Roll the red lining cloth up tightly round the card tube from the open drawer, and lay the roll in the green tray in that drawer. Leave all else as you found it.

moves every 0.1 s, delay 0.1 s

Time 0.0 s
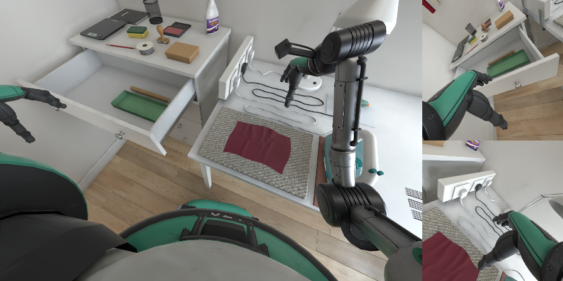C561 R564586340500600499517501599096t515488623i521606624m504606625r487607622l472604602e579592255 L389578307501600500483500401096t515512623i521394624m504394625r487393622l472396602e395577217

hold
B499502498
B497509492
B494518484
B491526477
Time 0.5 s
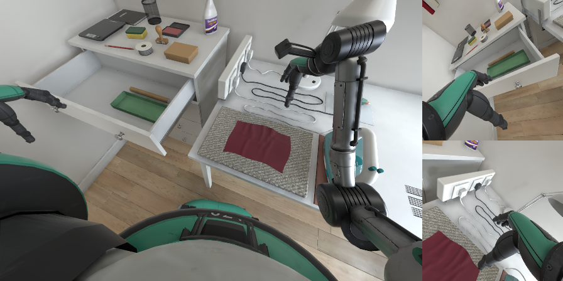C561 R564587340500600499517501599096t515488623i521606624m504606625r487607622l472604602e578592255 L389577307500600500483500401096t515512623i521394624m504394625r487393622l472396602e394577216

B489533471
B488538466
B487541463
B487542463
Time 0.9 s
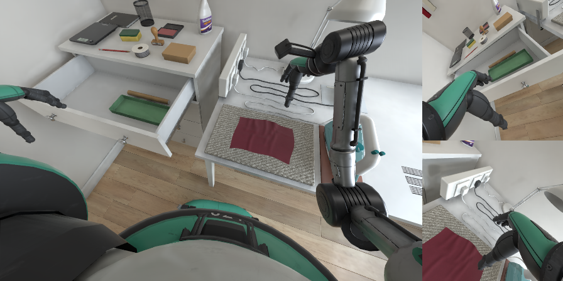C561 R564586340500600499517501599096t515488623i521606624m504606625r487607622l472604602e579592255 L389578307501600500483500401096t515512623i521394624m504394625r487393622l472396602e395577217

B487541464
B488537466
B489532470
B491526477
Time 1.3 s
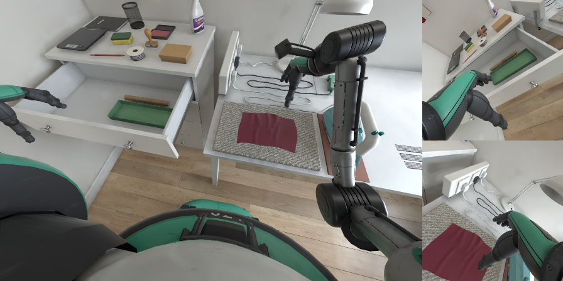C561 R564586340501600499517501599096t515488623i521606624m504606625r487607622l472604602e580592255 L389578307501600500483500401096t515512623i521394624m504394625r487393622l472396602e396577217

B494518484
B497509492
hold
hold
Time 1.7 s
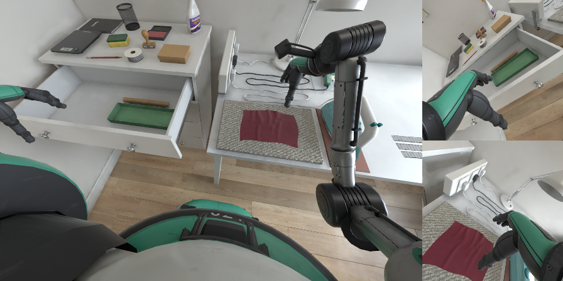C561 R564586340501600499517501599096t515488623i521606624m504606625r487607622l472604602e579592255 L389578307501600500483500401096t515512623i521394624m504394625r487393622l472396602e396577216

hold
hold
hold
hold
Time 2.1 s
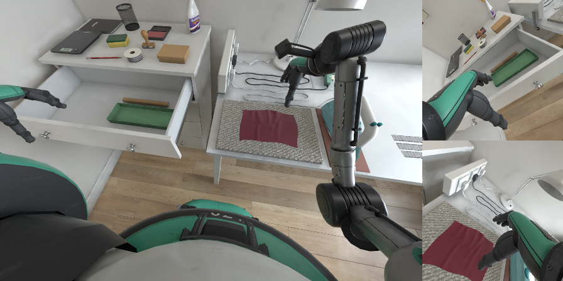C561 R564586340500600499517501599096t515488623i521606624m504606625r487607622l472604602e579592255 L389578307501600500483500401096t515512623i521394624m504394625r487393622l472396602e395577217

hold
R507501490500497500500t500501500i500499500m500499500r500499500l500499500 L508507519501501500500t500499500i500501500m500501500r500501500l500501500
R513501479500494500500t500506501i500494501m500493500r500493500l500495503 L516515539503502500500t500494501i500506501m500507500r500507500l500505503
R515502475500493500500t500512501i500489501m500488500r500488500l500492504 L519519546503502500500t500488501i500511501m500512500r500512500l500508504
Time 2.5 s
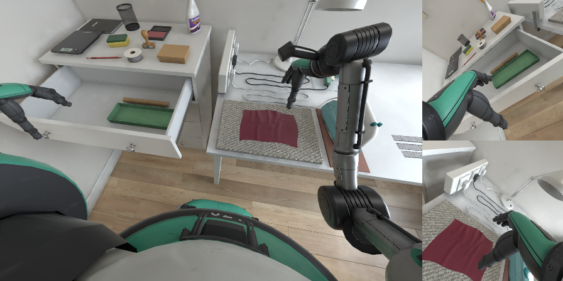C561 R567587336501600499512500599096t515490624i521603625m504604625r487604622l472603603e581594251 L392581316501600502482502402096t515510624i521397625m504396625r487396622l472397603e393576220

R515502476500492500500t500515501i500486501m500488500r500488500 L519519546503501500500t500485501i500514501m500512500r500512500
R515502476500492500500t500513500i500488500m500488500r500488500l501493503 L519518547504501500500t500487500i500512500m500512500r500512500l501507503
R515502475500493500500t500512500i500489500m500488500r500488500l501493503 L519518547505502500500t500488500i500511500m500512500r500512500l500507503
R515502475500493500500t500513500i500489500m500488500r500488500l500489503 L519518546505502500500t500494500i500510500m500512500r500511500l500511503
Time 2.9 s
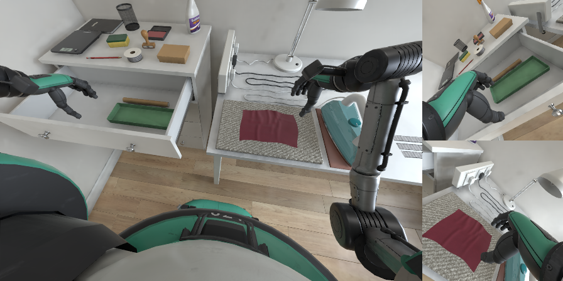C561 R573588325500600500501500600065t515507624i521587625m504588625r488588622l473593608e586596241 L400589336502600506479506402065t515493624i521413625m504412625r488412622l472407608e389574232

R515502476499493500500t500512500i500488500m500488500r500488500l500486502 L519518546504502499500t500494500i500505500m500505500r500505500e492489530
R515502476499493500500t500502500i500499500m500499500r500495500l500491500 L518519545504502499500t500499500i500500499m500499500r500503500l500507500e493488531
R514502478500493500500t501511498i500495499m500497499r500495500l500493499 L517521544504501500500t500492500i500502500m500501500r500502500
R509501486t500501500i500497500m500496500r500497500l500500499 L515524541504501500500t500499500i500501500l500500499
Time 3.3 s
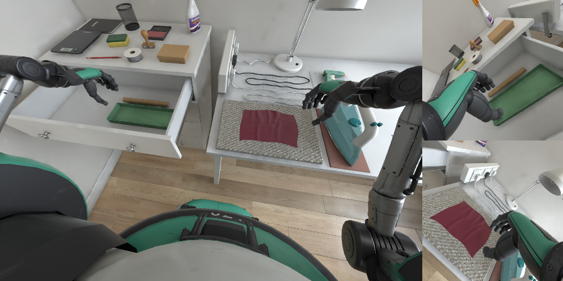C561 R579588316501600500491500600049t515516624i521579626m504580625r488578622l473580609e588597233 L407597353503600509477510403056t515488624i521418625m504417625r488418622l472417609e386569243

Rt500502500m500495500l500498500 L513527538504501500500t500497500i500503500m500502500l500499500
Rt500500501i500499500m500500501 L511531534t500502500i500501500m500501500l501500500
Rt501513498i500494499m500498499 L510534531m500501500l500501500
Rt499500500i500499500m500499500l500499500 L508535527502501500500i500499500
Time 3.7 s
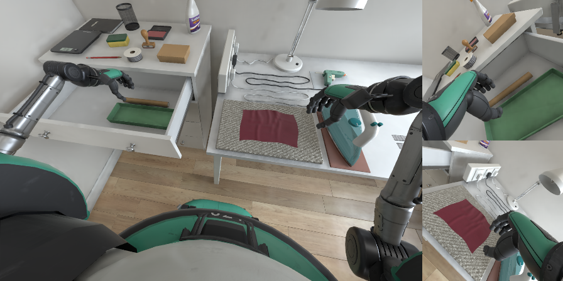C561 R580588313500600500489500599037t516523624i521574625m504576625r488575622l473577609e589598229 L413611370503599512476512404052t515486624i521420625m504419625r488419622l473417609e391572259

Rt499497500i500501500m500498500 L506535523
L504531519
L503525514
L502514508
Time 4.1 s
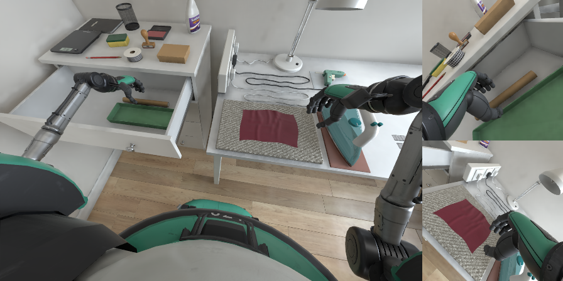C561 R580588313500600500489500599039t515520624i521574625m504574625r488575622l472577609e589598230 L415624379503599513475513404052t515487624i521419625m504420625r488419622l472418609e399577266

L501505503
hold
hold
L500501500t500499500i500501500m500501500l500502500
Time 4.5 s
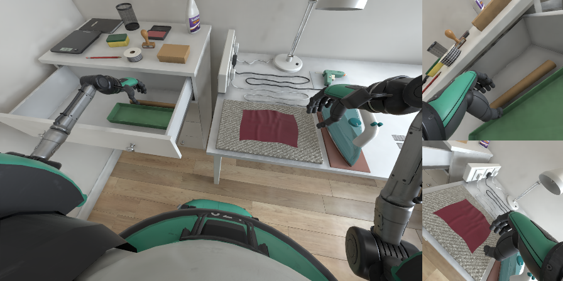C561 R580588314500600500489500599039t515520624i521574625m504574625r488575622l472577609e589598230 L415626380503599514475514404052t515487624i521419625m504420625r488419622l472418609e400578267

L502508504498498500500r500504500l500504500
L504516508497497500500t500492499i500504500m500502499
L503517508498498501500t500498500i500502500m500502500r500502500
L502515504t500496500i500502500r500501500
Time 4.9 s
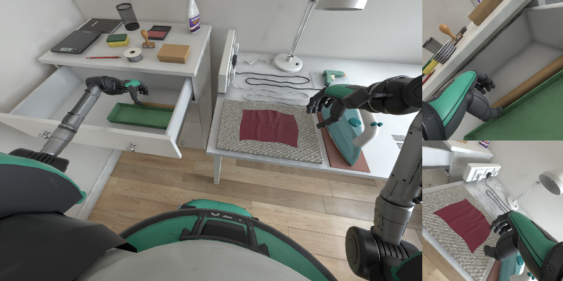C561 R580588314500600500489500599039t515520624i521574625m504574625r488575622l472577609e589598230 L416631382502599511478511403045t515482624i521422625m504421625r488423622l472421609e404579271

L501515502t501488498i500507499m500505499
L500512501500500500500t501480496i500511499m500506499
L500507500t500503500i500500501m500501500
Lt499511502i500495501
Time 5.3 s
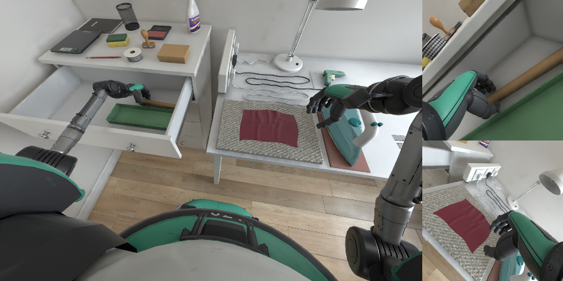C561 R580588314500600500489500599039t515520624i521574625m504574625r488575622l472577609e589598230 L416636383502599510478510403026t516469622i521429625m504426624r488423622l472421609e406580272

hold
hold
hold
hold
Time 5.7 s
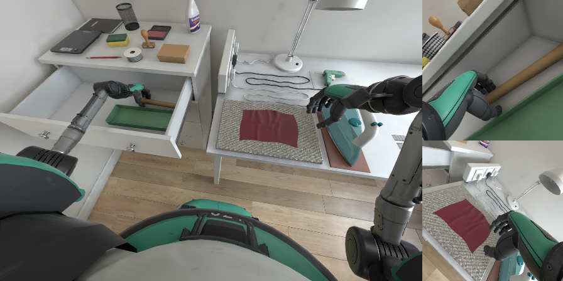C561 R580588314500600500489500599039t515520624i521574625m504574625r488575622l472577609e589598230 L416636383502599510478511403043t515482624i521424626m504424625r488423622l472421609e406580272

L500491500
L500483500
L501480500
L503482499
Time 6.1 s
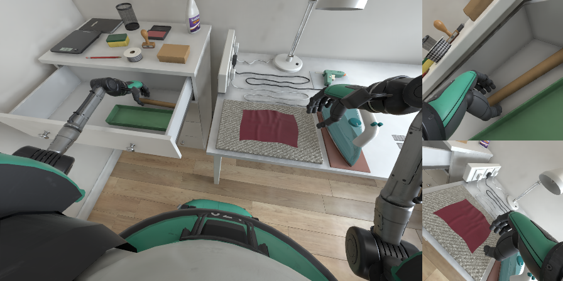C561 R580588314500600500489500599039t515520624i521574625m504574625r488575622l472577609e589598230 L416631383502599510478511403043t515482624i521424626m504424625r488423622l472421609e404579271

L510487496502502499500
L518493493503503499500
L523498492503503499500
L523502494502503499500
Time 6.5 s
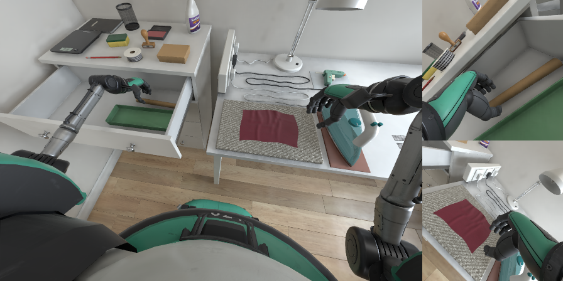C561 R580588314500600500489500599039t515520624i521574625m504574625r488575622l472577609e589598230 L423627381503599514475514404043t515482624i521424626m504424625r488423622l472421609e403580268

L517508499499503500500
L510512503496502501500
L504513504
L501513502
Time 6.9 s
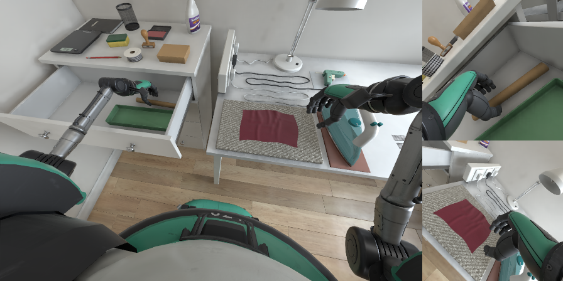C561 R580588314500600500489500599039t515520624i521574625m504574625r488575622l472577609e589598230 L428631381503599511472511405043t515482624i521424626m504424625r488423622l472421609e405581269

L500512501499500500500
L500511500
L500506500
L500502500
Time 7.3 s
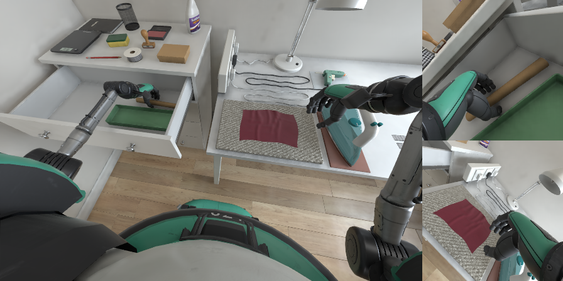C561 R580588314500600500489500599039t515520624i521574625m504574625r488575622l472577609e589598230 L428636381503599510472510404043t515482624i521424626m504424625r488423622l472421609e408582271

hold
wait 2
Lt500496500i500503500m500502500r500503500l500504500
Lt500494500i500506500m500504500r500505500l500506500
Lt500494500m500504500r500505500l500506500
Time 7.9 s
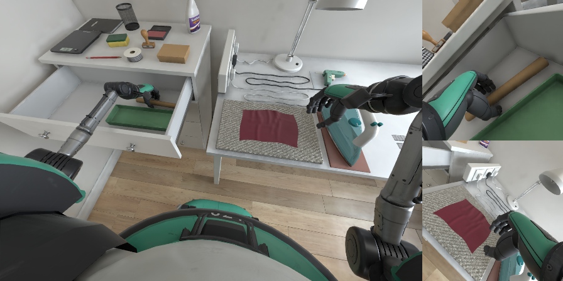C561 R580588314500600500489500599039t515520624i521574625m504574625r488575622l472577609e589598230 L428636381503599510472510404038t515479624i521426626m504426625r488426622l472425609e408582271

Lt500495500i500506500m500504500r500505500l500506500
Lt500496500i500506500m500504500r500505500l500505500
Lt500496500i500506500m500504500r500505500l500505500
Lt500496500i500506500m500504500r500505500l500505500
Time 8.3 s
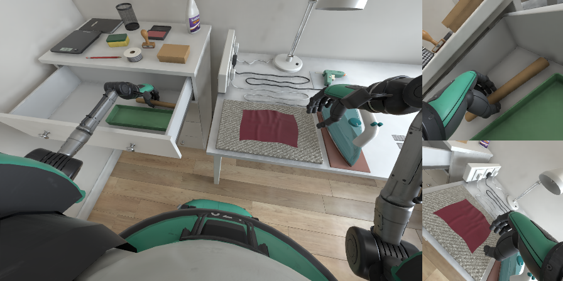C561 R580588314500600500489500599039t515520624i521574625m504574625r488575622l472577609e589598230 L428636381503599510472510404026t515474625i521434626m504431625r488432622l472432609e408582271

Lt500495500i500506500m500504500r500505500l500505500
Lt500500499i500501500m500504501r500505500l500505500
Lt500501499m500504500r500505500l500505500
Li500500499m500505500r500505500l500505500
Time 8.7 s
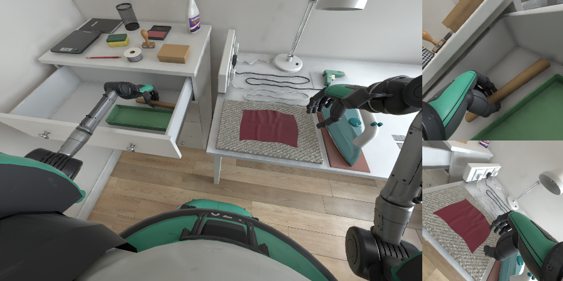C561 R580588314500600500489500599039t515520624i521574625m504574625r488575622l472577609e589598230 L428636381503599510472510404024t515474624i521435626m504436626r488438622l472438609e408582271

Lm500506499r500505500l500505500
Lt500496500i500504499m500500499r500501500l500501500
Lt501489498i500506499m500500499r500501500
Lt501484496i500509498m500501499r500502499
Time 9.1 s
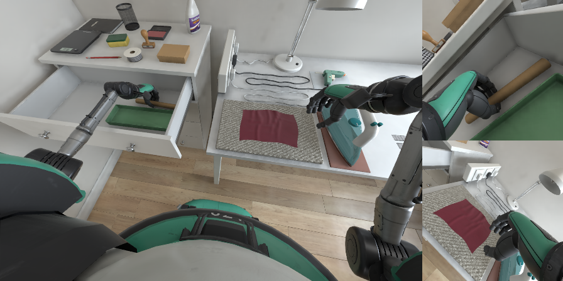C561 R580588314500600500489500599039t515520624i521574625m504574625r488575622l472577609e589598230 L428636381503599510472510404022t515474624i521437625m504438625r487440622l472441609e408582271

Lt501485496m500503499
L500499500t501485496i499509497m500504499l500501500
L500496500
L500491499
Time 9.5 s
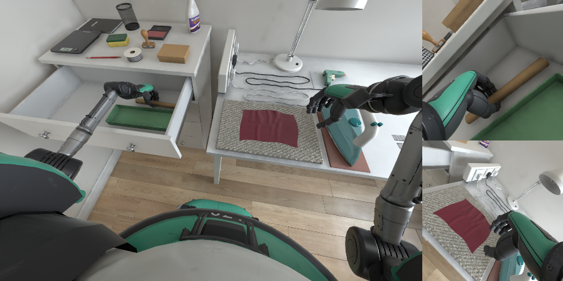C561 R580588314500600500489500599039t515520624i521574625m504574625r488575622l472577609e589598230 L428636381503599510472510404020t515473624i521437625m504438625r487441622l472441609e407582271

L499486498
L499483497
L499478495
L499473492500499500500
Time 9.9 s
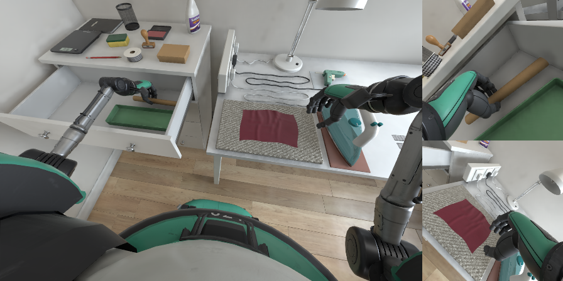C561 R580588314500600500489500599039t515520624i521574625m504574625r488575622l472577609e589598230 L428628380503599510472510405020t515473624i521437625m504438625r487441622l472442609e404580269

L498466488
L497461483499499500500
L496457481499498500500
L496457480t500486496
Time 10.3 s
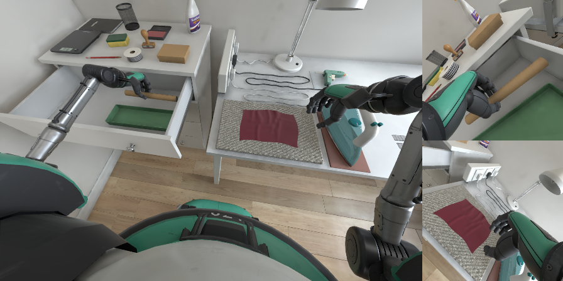C561 R580588314500600500489500599039t515520624i521574625m504574625r488575622l472577609e589598230 L427614374502599510474510404020t515473624i521437625m504438625r487441622l472442609e399577266

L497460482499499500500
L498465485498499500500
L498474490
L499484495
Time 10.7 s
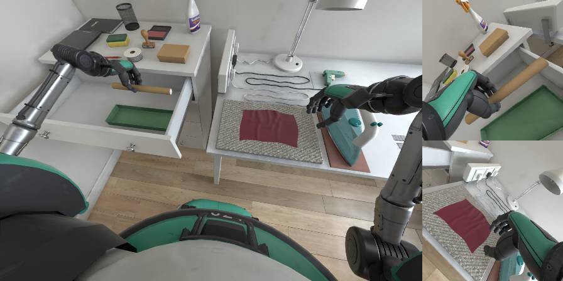C561 R580588314500600500489500599039t515520624i521574625m504574625r488575622l472577609e589598230 L426597366502600509476509403020t515473624i521437625m504438625r487441622l472442609e391570261

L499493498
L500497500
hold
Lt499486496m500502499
